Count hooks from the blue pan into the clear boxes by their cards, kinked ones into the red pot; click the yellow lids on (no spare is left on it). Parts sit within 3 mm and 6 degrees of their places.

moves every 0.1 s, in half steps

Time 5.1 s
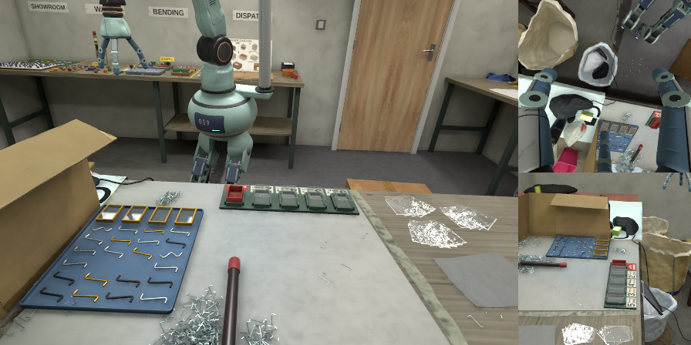C527 R385543522500600499595500469142t500418647i571541647m429541647e438446582

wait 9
R498502501t500501500i499500500m501500500
R494510507500502500500t500512500i490494500m510494500
R487520516500506500500
R480528524502508499500t500510499i491495499m509495499
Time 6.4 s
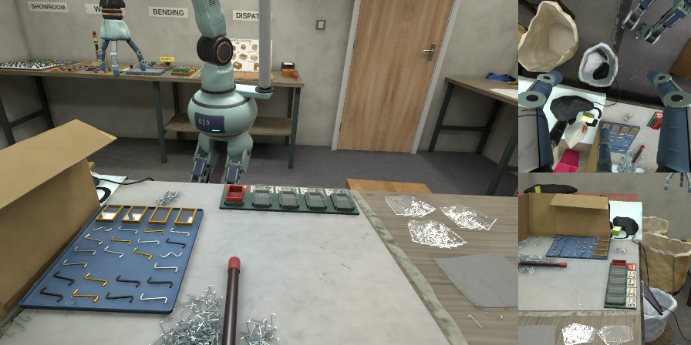C527 R384545524500600499594500467128t500428647i563536647m437536647e438446582

R477534527502510499500t500507499i491495499m509495499
R481528521500508500500t500506500i490495500m510495500
R487520514500504500500t500506500i490494500m510494500
R492510508t500506500i489494500m511494500
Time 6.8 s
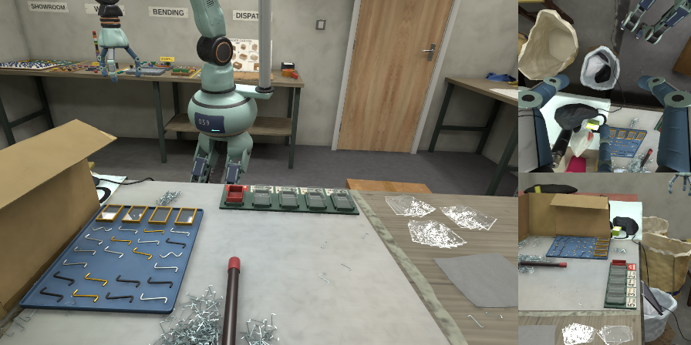C527 R380551528500600500592499462109t500435647i553531647m447531647e435447581

Rt500507500i490494500m510494500
Rt500508500i490494500m510494500
Rt500508500i490494496m510494496
Rt500509500i490494492m510494492
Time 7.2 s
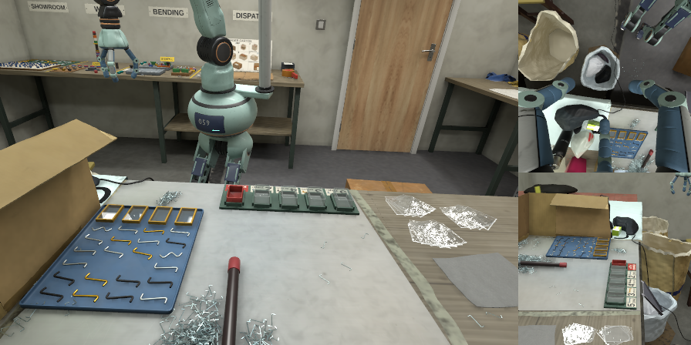C527 R379552528500600500592500462085t500444647i541524647m459524647e435447581

R500500500500502500500t500509500i489494488m511494488
Rt500510498i489494490m511494490 B501502502
Rt500512493i490494494m510494494 B503506505
R502500499t500512489i491494497m509494497 B505511509
